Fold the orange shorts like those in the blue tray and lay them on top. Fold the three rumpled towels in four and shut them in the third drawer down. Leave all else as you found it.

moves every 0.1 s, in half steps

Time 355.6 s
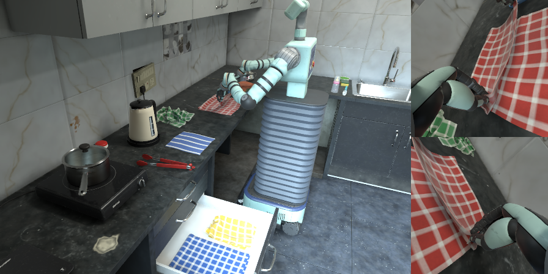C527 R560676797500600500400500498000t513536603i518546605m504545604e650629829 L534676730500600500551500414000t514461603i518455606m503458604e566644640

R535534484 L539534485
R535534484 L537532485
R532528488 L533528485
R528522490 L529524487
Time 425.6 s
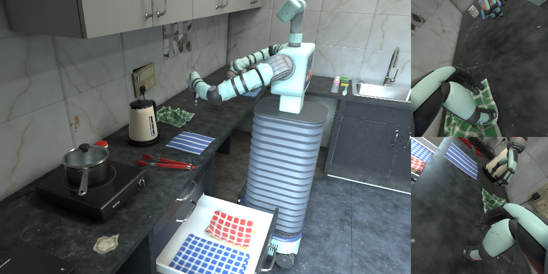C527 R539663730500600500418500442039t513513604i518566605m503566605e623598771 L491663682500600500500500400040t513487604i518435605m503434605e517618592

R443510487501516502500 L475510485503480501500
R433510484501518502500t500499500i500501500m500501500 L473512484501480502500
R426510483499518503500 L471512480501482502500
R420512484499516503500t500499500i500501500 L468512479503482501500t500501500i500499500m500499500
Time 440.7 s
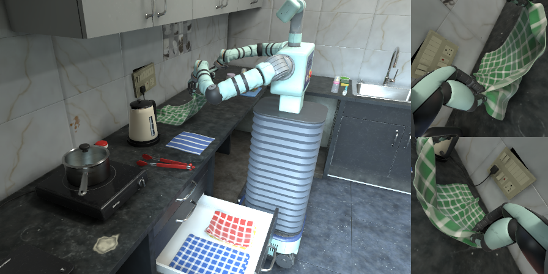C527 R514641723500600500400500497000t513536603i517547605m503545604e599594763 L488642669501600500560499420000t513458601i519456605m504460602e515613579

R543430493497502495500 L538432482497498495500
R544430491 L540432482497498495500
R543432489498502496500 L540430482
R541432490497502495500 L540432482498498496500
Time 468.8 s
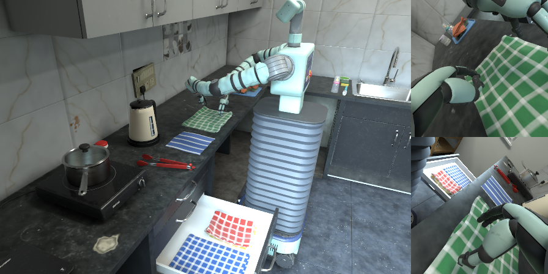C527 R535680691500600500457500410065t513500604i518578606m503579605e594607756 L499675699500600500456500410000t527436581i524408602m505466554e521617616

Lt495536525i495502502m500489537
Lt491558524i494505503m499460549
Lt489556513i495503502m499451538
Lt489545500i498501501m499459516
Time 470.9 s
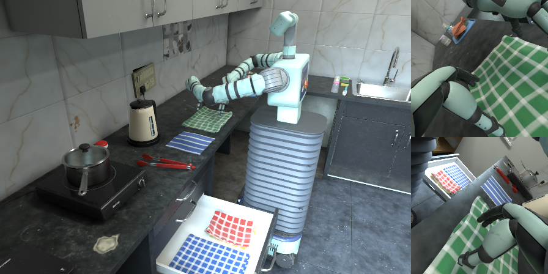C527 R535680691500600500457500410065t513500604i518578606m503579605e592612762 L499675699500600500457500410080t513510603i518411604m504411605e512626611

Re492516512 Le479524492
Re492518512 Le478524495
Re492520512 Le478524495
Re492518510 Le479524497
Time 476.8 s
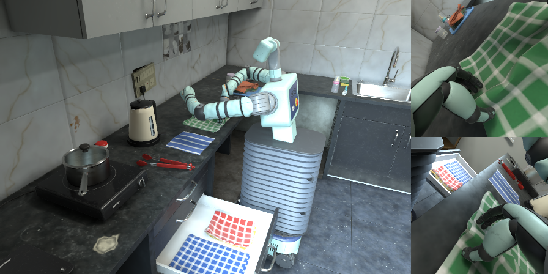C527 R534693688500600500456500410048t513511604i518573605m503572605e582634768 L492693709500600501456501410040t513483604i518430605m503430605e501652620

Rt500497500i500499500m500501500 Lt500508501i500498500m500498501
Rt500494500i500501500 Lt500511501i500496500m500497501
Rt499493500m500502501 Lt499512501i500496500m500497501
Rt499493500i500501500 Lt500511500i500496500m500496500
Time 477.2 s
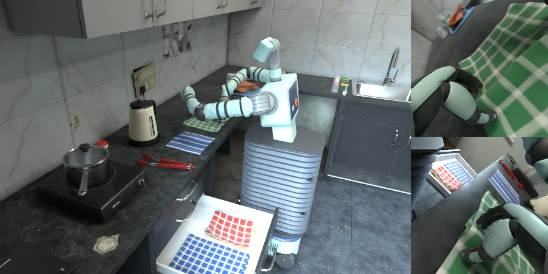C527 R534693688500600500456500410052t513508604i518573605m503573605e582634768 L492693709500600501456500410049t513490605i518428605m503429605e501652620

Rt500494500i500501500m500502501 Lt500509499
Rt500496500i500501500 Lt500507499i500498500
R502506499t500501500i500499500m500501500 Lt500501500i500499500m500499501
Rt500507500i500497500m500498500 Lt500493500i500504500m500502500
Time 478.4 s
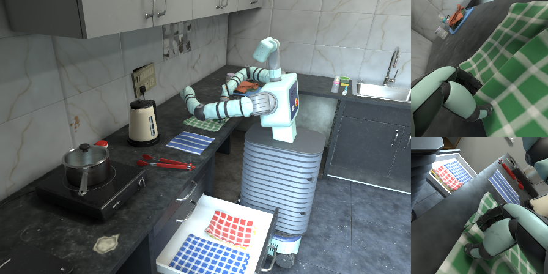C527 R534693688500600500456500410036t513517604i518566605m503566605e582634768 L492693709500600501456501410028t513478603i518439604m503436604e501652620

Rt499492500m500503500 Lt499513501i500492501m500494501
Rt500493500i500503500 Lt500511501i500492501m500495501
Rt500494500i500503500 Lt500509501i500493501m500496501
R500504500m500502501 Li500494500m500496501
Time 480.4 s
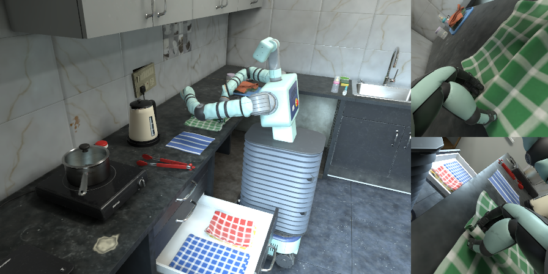C527 R534693688500600500456500410016t513527603i518554604m503557605e582634768 L492693709500600501456500410042t512490605i517435606m504435605e501652620

Rt500492501i500506501m500503500 Lt501483498i500508499m500504499
Rt500490501i500508501m500505501 Lt502473494i500514497m500507498
Ri500508501 L502506499t503470491i500517496m500509498
Rt500491501i501508501m500504501 Lt502483495i500511498
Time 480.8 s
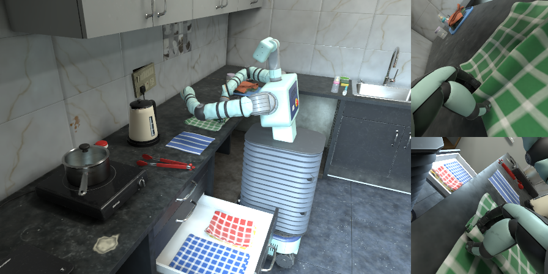C527 R534693688500600500456500410025t513521604i517557605m503560605e582634768 L492694709500600500456500410010t514467601i518446603m504442603e501652620

R502504499t500492501i501508501 L501504497t500498500i500503500m500503500
Ri501508501m500503501 Lt499505503i500500501m500501501
Rt500495501 L501506497t499506503i500499501
Lt499507503i500498501
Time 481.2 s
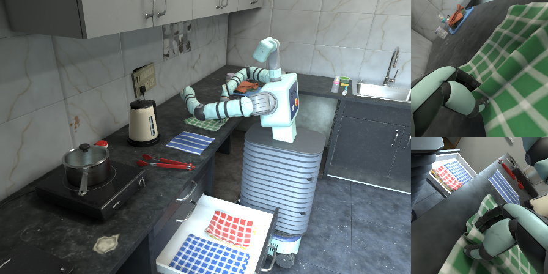C527 R534693688500600500456500410035t513515604i518563605m503563605e582634768 L492694709500600501456501410007t514466601i518448604m504444604e501652620

Rt500501500i500500501m500499500
R500506500t501508499i500496499m500497499 Lt499506502i500496501m500499501
Rt501516497i499491498m500495499 Lt499510501i500494501m500497501
Rt502521495i499487497m500493498 Lt499512502i500492502m500496502
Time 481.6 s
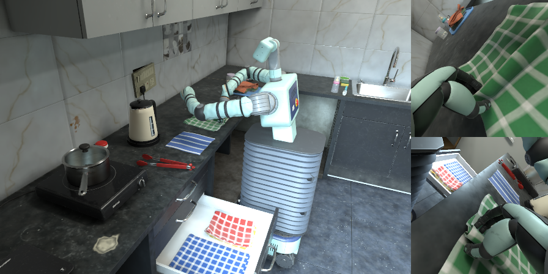C527 R534693688500600500456500410027t513520604i518560605m504561605e582634768 L492693709500600501456501410013t513471603i517447604m504444604e501652620

Rt501516496 Lt499512501i500492501m500496501
Rt500506499i500495500 Lt499511501i500492501m500495501
Rt500498501i500500501m500499501 Lt500510501i501492501
R502504499t499495502i500501501 Li501493501m500496501
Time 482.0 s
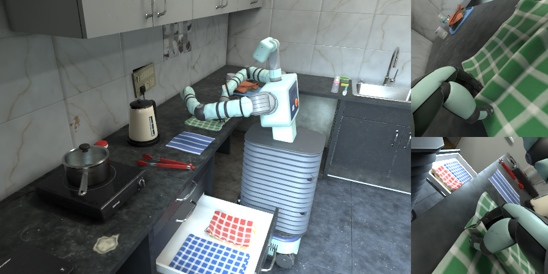C527 R534693688500600500456500410008t514532602i517552604m504555604e582634768 L492693709500600501456501410027t512481604i517442604m504440605e501652620

L501506497t500502501i500497501m500499501
Rt500495502i500503501m500501501 Lt501494500i500501500m500501500
Rt500492502i501505501m500503501 Lt501486498i500507499m500504500
Rt499490502i501507502m500504501 Lt502478494i500512497m500507498
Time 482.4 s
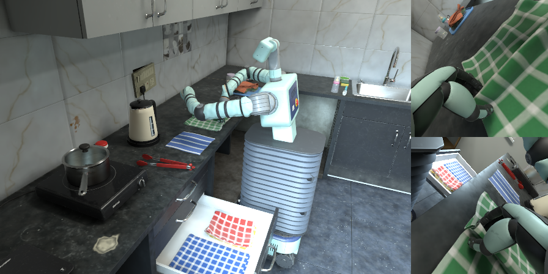C527 R534693688500600500456500410013t513528603i517553604m503556604e582634768 L492693709500600500456500410020t513475603i518444604m504441605e501652620

Rt499490502i501507502m500504501 Lt502482495
Rt499490501i500507501m500504501 Lt501493498i500505499
Rt500491501i500507501 Lt499501501i500501501m500501501
Rt500492501i500507501 L501506497t499504502i500499501
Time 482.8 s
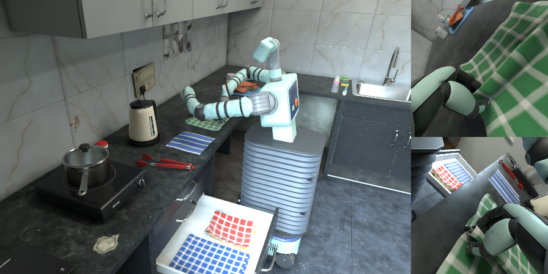C527 R534693688500600500456500410024t512521604i518557605m503559605e582634768 L492694709500600501456501410008t514467602i518448604m504444604e501652620

Rt500497501i500502501m500500501 Lt499504502
R501504502t501505500i500499500m500499500 Lt499505502i500498501m500500501
Rt501512498i500494499m500497499 Lt499507501i500496501m500499501
R500506500t502518495i500489497m500494498 Lt499509501i500495501m500498501
Rt502518494i500489497m500494498 Lt499507501i500496501m500500501
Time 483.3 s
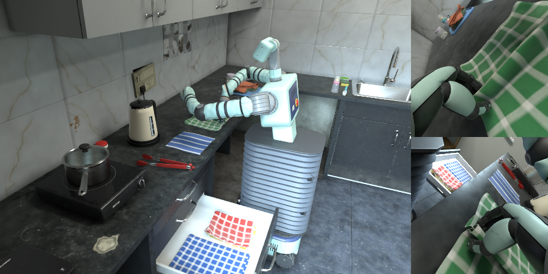C527 R534693688500600500456500410012t513530603i518553604m503556604e582634768 L492693709500600501456501410014t513472603i518447604m504445604e501652620

Rt501512496m500495499 Lt499506502i500496502
R502502499t501508497i499494498 Lt500502501i500498501
Rt501508497m500497500 L501506497t500498500i500499500
R502504499t501507498i499494499 Lt501488497i500506498m500504499
Rt501505499i500496500 Lt502481494i500511497m500506498
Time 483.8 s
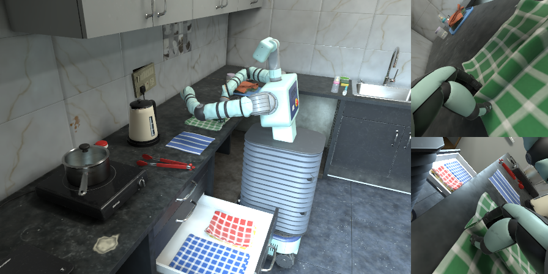C527 R534694688500600500456500410003t513535601i517550603m503551603e582634768 L492693709500600501456500410013t513472603i518448604m504445604e501652620

Rt500503500i500497500m500499501 Lt502484494i500509497
R500506500t500501500i500498500m500500501 Lt501489496i500506498
Rt500500501i500499500 L502506499t500493498m500503500
hold
Rt500501500 Lt500490496i499507498m500504499
R503504501t501507498i500495499m500498500 Lt501487495i499509497m500505499
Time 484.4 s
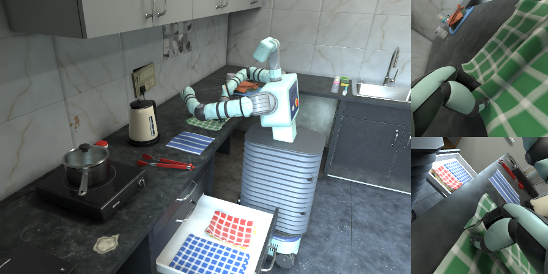C527 R534693688500600500456500410004t513534603i517549604m503551604e582634768 L492694709500600501456500410002t514465602i517452603m504450603e501652620

Rt501511496i500492498m500496499 Lt501484493i499511496m500506498
R500506500t503519491i500487495m500493497 Lt502480490i499514494m500507498
Rt503521490i499485494m500492497 Lt502479490
R502504499t503523488i499485493 Lt502479489i500515493m500507497
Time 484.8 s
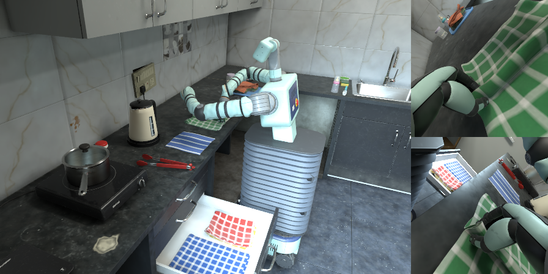C527 R534693688500600500456500410001t513535602i517548604m503549604e582634768 L492694709500600501456500410000t513464602i515452603m503452604e501652620

R502504499i499485493m501493497
Ri499484493m501492497 Lt503479489i501516493m501507497
Rt503523488
hold
Lt504478489
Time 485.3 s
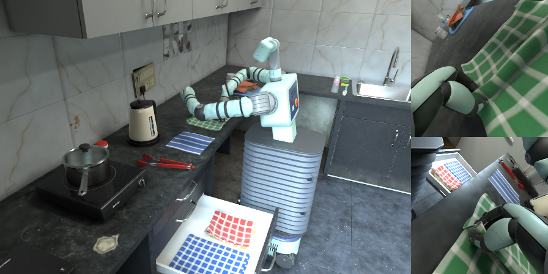C527 R534693688500600500456500410000t514535603i520547604m504548604e582634768 L492694709500600501456500410000t512464602i514452603m504452603e501652620

Ri497484493m500492496
Rt502524487
R502506499
hold
Rt505524488
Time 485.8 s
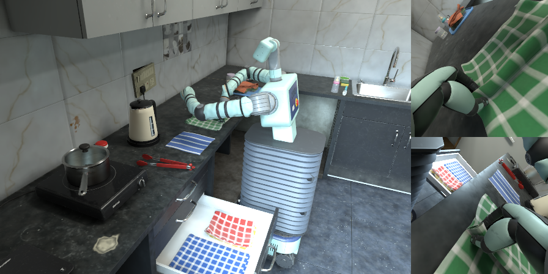C527 R534693688500600500456500410000t512535602i514547604m503547604e582634768 L492694709500600501456500410000t512464602i514452604m504452604e501652620

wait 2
R503498501 L500498500
R503484501501500502500e505490497 L502484499e511492506
R502468499i503483492e512476492 L502468499i503517493m500508497e521476508
R505454496t505524487e513464490 L504452498501500502500t504478488e526460512
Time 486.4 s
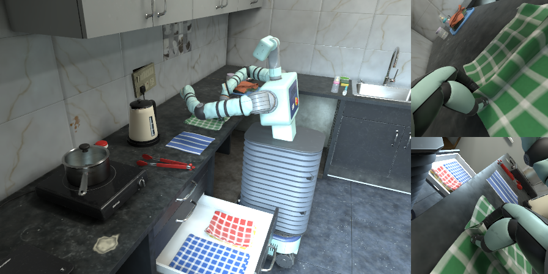C527 R533690688499600500456500410000t512535603i514547604m503547604e584631768 L491690709500600500456500410000t512464602i513452604m503452604e503649621

R506448495e513458490 L506446495e526458512
R504448498e511458491 L505446496t504477488e524456513
R500456500e511462491 L499456498e522458514
R499466498e508468490 L500466500i503517492m501508496e522462514
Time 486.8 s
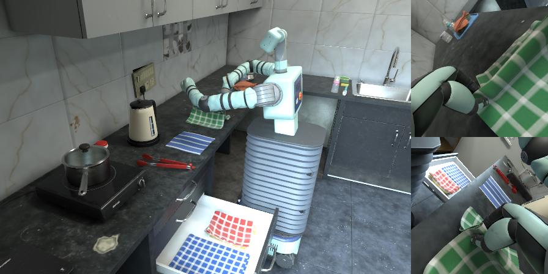C527 R534679688499600500456500410000t512535603i514547604m503547604e586621766 L492679709499600500456500410000t512464602i514452604m503452604e508639622

R501464497e508468490 L500464500e522460514
R502462499e509466491 L502460499i502518492e522458514
R504462498e509468491 L503462497e522460514
R503462497e509468491 L503462497t503476487e522460514
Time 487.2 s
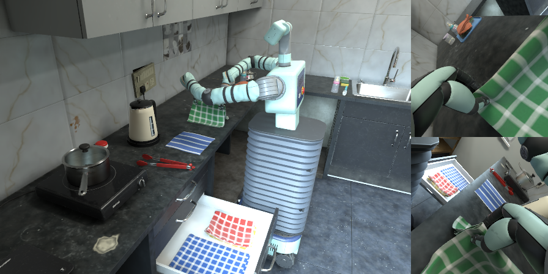C527 R534671688499600500456500410000t512535603i514547604m503547604e589613764 L492671709500600500456500410000t514464603i517452604m504452604e512630624

R501460497e507466490 L501460497e522458514
R501462497e507468492 L501464497m500509496e520458515
R500462500e507470492 L502464499e520458515
R502462499e507470492 L502462499e521458517
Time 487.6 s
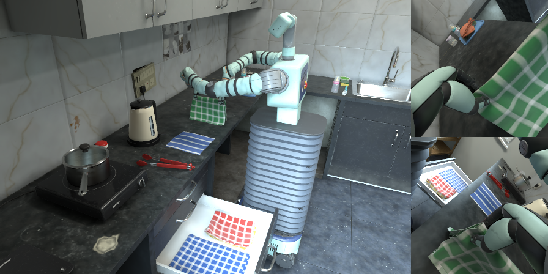C527 R534663688499600500456500410000t512535603i514547604m503547604e590605762 L492663709500600500456500410000t514465603i518452605m503453604e516621627

R502464499e507470492 L503464497e521458517
R501462497e505470491 L503462497e521454517
R503462497e505470491 L504460498e520452519
R501464497e506472493 L503464497e521454521
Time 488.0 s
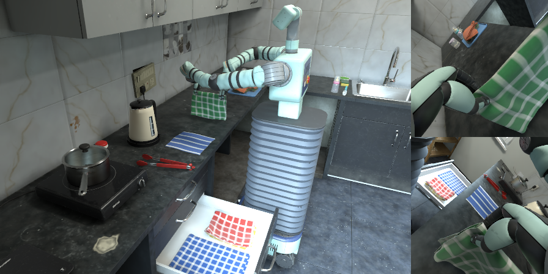C527 R534655688499600500456500410000t512535603i514547604m503547604e592598761 L492655709500600500456500410000t514465603i518452605m503453604e521612630

R501470497e505476491 L503472497e523454522
R502482499e504488494 L501482497e521464521
Re503500497
L503498497
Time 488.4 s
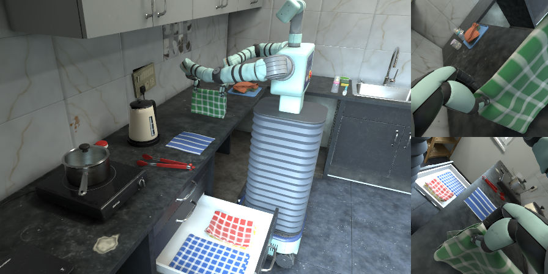C527 R534651688499600500456500410000t512535603i514547604m503547604e593595760 L492651709500600500456500410000t514465603i518452605m503453604e524605633

L501496497
hold
L503492497500500500500
hold
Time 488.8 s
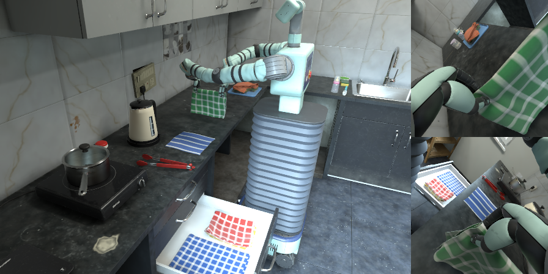C527 R534651688499600500456500410000t512535603i514547604m503547604e593595760 L491651709500600500456500410000t514465603i518452605m503453604e524605633

hold
hold
R501496497 L503496497
hold
hold
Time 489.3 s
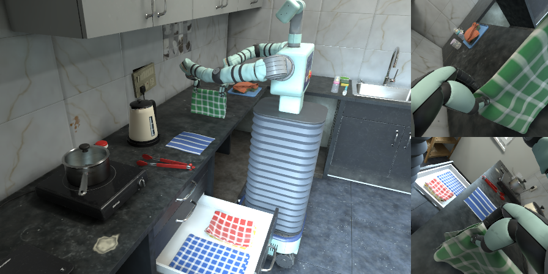C527 R534651688499600500456500410000t512535603i514547604m503547604e593595760 L491651709500600500456500410000t514465603i518452605m503453604e524605633

hold
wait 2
B498500500
B492500500
B483501500
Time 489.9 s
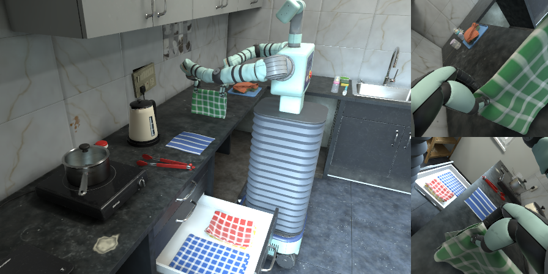C527 R535651687500600500456500410000t512535603i514547604m503547604e595595759 L493652709500600500456500410000t515465603i518452605m503453604e526605632

R508494494500500500500 B473501500
B464501500
B456502500
B450502500
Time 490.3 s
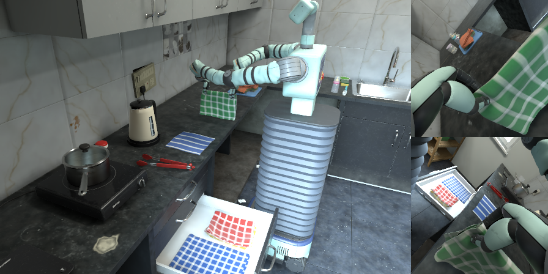C527 R551651679500600500456500410000t512535603i514547604m503547604e608595752 L509651700500600500456500410000t515465603i518452605m503453604e539606624

B444502500
B439503500
B436503500
B434503500
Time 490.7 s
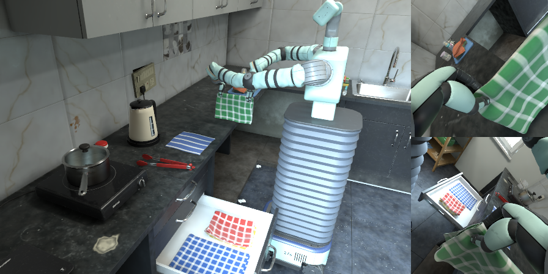C527 R575651666500600500456500410000t512535603i514547604m503547604e632595739 L533651687500600500456500410000t515465603i518452605m503453604e563605612

B433503500
B434502500
B437502500
B441503500
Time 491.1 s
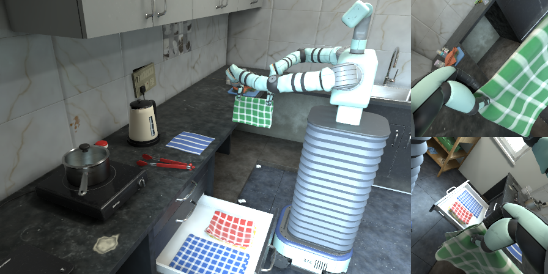C527 R602651652500600500456500410000t512535603i514547604m503547604e658595726 L559651673500600500456500410000t515465603i518452605m503453604e589605599

B446502500
B452502500
B459502500
B468501500
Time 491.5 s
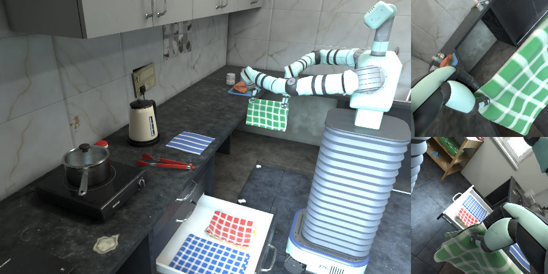C527 R619651642500600500456500410000t512535603i514547604m503547604e677595715 L577651664499600500456500410000t515465603i518452605m503453604e608605589

B477501500
B487501500
hold
B500505500
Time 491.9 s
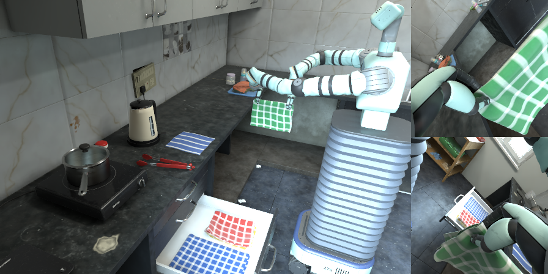C527 R623651640500600500456500410000t512535603i514547604m503547604e683595712 L581651661500600500456500410000t515465603i518452605m503453604e614605586

B501514500
B502523501
B502532501
B502540500
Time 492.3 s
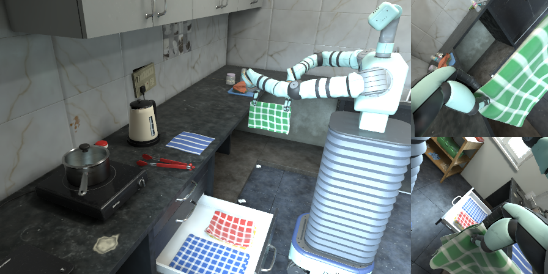C527 R618651630500600500456500410000t512535603i514547604m503547604e677595703 L575651652500600500456500410000t515465603i518452605m503453604e609605576

B503546500
B503552500
B503558500
B503562501
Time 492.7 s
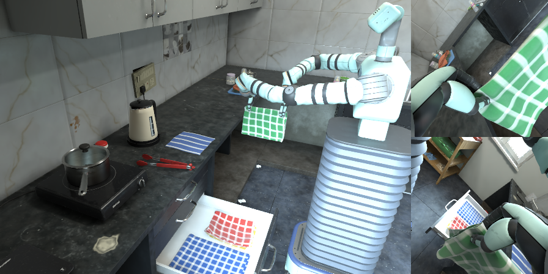C527 R606651609500600500456500410000t512535603i514547604m503547604e667595683 L564651630500600500456500410000t515465603i518452605m503453604e598605556

B504565501
B504568501
B503568500
B503568500
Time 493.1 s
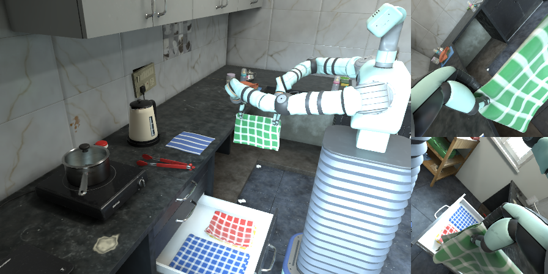C527 R591651582500600500456500410000t512535603i514547604m503547604e652595657 L549651603500600500456500410000t515465603i518452605m503453604e584605530

B504566501
B504564501
B503559500
B503554500
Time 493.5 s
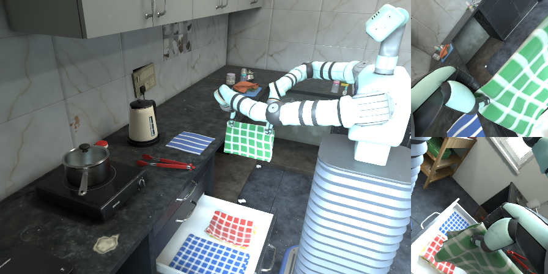C527 R578651557500600500457500410000t512535603i514547604m503547604e639595632 L535651578500600500456500410000t515465603i518452605m503453604e570605505

R505496502 B502549501
B502542501
B502534500
B501526500
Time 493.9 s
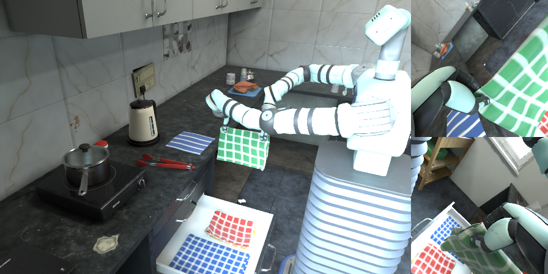C527 R569651541500600500457500410000t512535603i514547604m503547604e630595615 L527651562500600501456500410000t515465603i518452605m503453604e561605488

B501518500
B501509500
hold
hold
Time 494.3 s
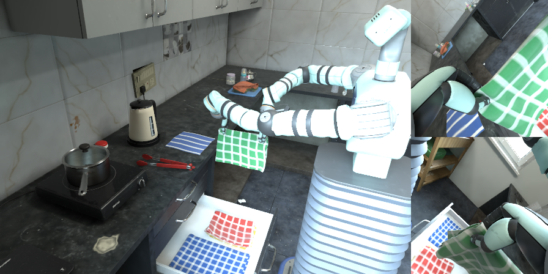C527 R568651539500600500457500410000t512535603i514547604m503547604e627595611 L525651560500600500456500410000t515465603i518452605m503453604e559605484

hold
hold
hold
hold
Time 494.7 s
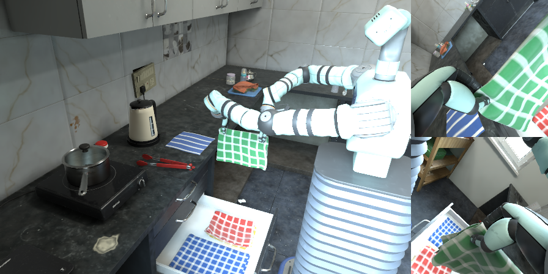C527 R568651539500600500457500410000t512535603i514547604m503547604e627595611 L526651560500600500456500410000t515465603i518452605m503453604e559605484

hold
hold
hold
hold
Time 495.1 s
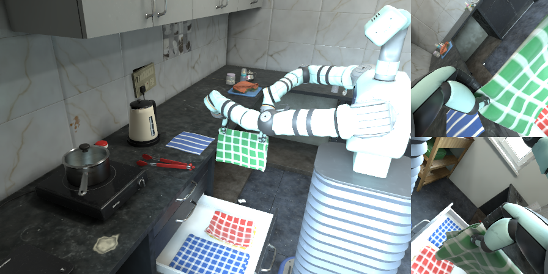C527 R568651539500600500457500410000t512535603i514547604m503547604e627595611 L526651560500600500456500410000t515465603i518452605m503453604e559605484

hold
hold
hold
hold
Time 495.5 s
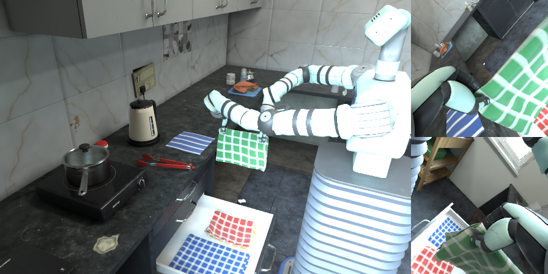C527 R568651539500600500457500410000t512535603i514547604m503547604e627595611 L526651560500600500456500410000t515465603i518452605m503453604e559605484

hold
hold
hold
hold
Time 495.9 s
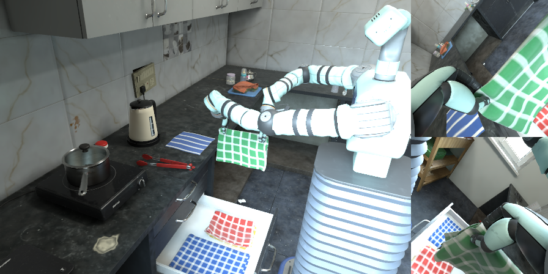C527 R568651539500600500457500410000t512535603i514547604m503547604e627595611 L526651560500600500456500410000t515465603i518452605m503453604e559605484

R501502497 L503500497
R501510497e498516501 L503508497e502514504
R501518497e496528502 L503518497e498530501
R502524499e497538503 L503526497e496540500
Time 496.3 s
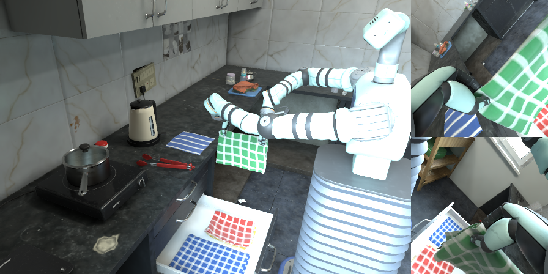C527 R568655539500600500457500410000t512535603i514547604m503547604e627598611 L526655560500600500456500410000t515465603i518452605m503453604e559609484

R502530499e495540504 L501532497e496546500
R501540497e493546503 L501540497e493552499
R501546497e493552503 L503546497e493556499
R501542497499500498500e494550505 L503542497500500500500e493554499
